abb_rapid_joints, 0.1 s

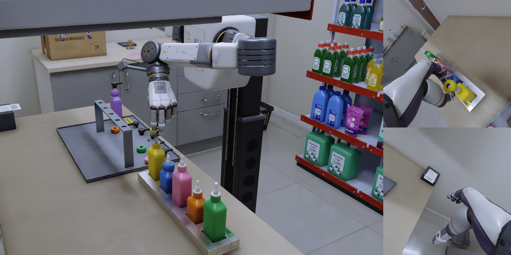R joints 96 84 -69 109 -96 82 -156, 492 -434 325, 0 0 -100, 100 0 0, 96, tips 15 -12 123, 21 106 124, 4 106 125, -13 107 122, -28 104 102. L joints 113 66 -113 130 70 -110 135, 422 355 187, 1 -1 -100, -24 -97 0, 24, tips 15 -26 124, 24 -66 126, 6 -65 125, -10 -43 56, -22 -41 51. Torso joints 747. Base. Camera 792 1346 640, -40 -83 -39, -90 43 1
T_ROB_R: MoveAbsJ [96.1,84.3,-69.0,108.7,-96.0,81.7,-155.7], vmax, fine, tool0;
T_ROB_R: g_MoveTo 96.0;
T_ROB_R: Set_thumb [15.0,-12.0,123.1];
T_ROB_R: Set_index [21.1,105.6,124.2];
T_ROB_R: Set_middle [4.0,106.3,125.3];
T_ROB_R: Set_ring [-12.5,106.7,121.6];
T_ROB_R: Set_little [-28.1,104.4,102.2];
T_ROB_L: MoveAbsJ [112.8,66.3,-112.8,130.4,70.3,-109.8,135.3], vmax, fine, tool0;
T_ROB_L: g_MoveTo 24.1;
T_ROB_L: Set_thumb [15.4,-26.5,124.0];
T_ROB_L: Set_index [24.3,-66.4,125.7];
T_ROB_L: Set_middle [6.3,-64.8,124.8];
T_ROB_L: Set_ring [-9.8,-42.7,55.6];
T_ROB_L: Set_little [-22.0,-41.5,50.9];
Set_torso [747.0];
Set_base [0.0,0.0,0.0];

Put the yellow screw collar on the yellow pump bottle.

T_ROB_R: Set_thumb [14.9,-12.0,123.1];
T_ROB_L: MoveAbsJ [110.3,66.2,-113.7,130.3,68.3,-108.1,136.4], vmax, fine, tool0;
T_ROB_L: g_MoveTo 8.7;
T_ROB_L: Set_thumb [17.6,-40.4,120.5];
T_ROB_L: Set_index [22.8,-57.3,123.4];
T_ROB_L: Set_middle [6.2,-60.2,122.7];
T_ROB_L: Set_ring [-9.9,-42.9,55.3];
T_ROB_L: Set_little [-21.4,-40.8,51.3];
Set_base [0.0,0.1,0.0];
